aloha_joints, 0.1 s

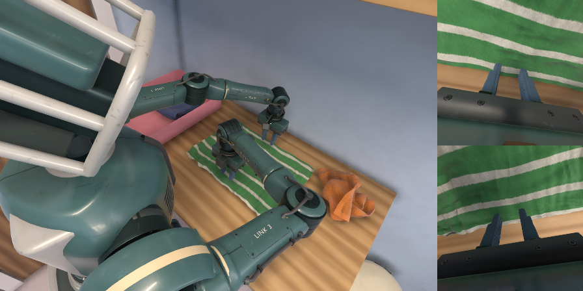R joints 77 1 -93 88 -104 86 75, 382 86 802, 1 0 -100, 24 -97 0, 33. L joints 83 9 -100 35 -85 78 -140, 628 149 794, 0 1 -100, -24 97 1, 33. Torso joints 330. Base. Camera 78 -320 1475, 38 58 -72, 85 -53 2
[1.449, 0.161, -1.750, 0.619, -1.485, 1.361, -2.444, 0.30, 1.339, 0.012, -1.623, 1.541, -1.813, 1.508, 1.303, 0.30, 0.330, 0.000, 0.000, 0.000]

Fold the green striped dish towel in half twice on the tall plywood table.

[1.440, 0.157, -1.751, 0.608, -1.486, 1.354, -2.449, 0.30, 1.331, 0.011, -1.630, 1.535, -1.820, 1.500, 1.301, 0.30, 0.330, 0.000, 0.000, 0.000]
